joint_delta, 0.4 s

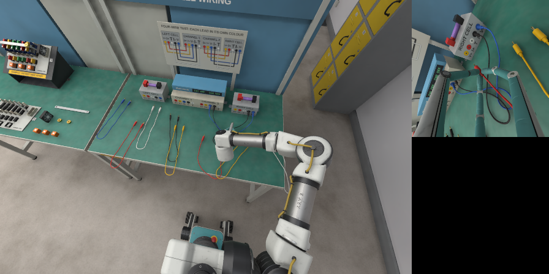R joints 112 18 -121 105 -141 71 112, 705 -32 75, 82 -7 -56, -56 5 -83, 6, tips 0 -9 199, 9 4 199, -9 4 199. Torso joints 278. Base. Camera 128 9 985, 47 10 -88, 20 -98 0

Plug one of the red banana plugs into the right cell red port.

R486536476377474337405497t500500500i498500499m502500499 B500500500
